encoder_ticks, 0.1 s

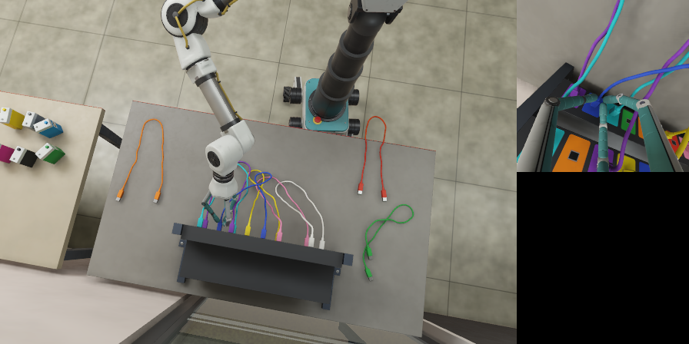R joints 37 65 -65 97 35 -44 -32, 652 -452 87, 58 -5 -81, 14 99 4, 10, tips 0 -19 199, 7 3 199, -6 4 199. Torso joints 543. Base. Camera 712 -332 1218, -20 -1 -98, -3 100 0
2473,2784,1313,3153,2450,1545,1682,10,0,-19,199,7,3,199,-6,4,199,543,0,0,2048

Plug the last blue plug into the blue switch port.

2474,2784,1312,3151,2451,1548,1679,16,0,-28,198,8,4,199,-7,5,200,543,0,0,2048
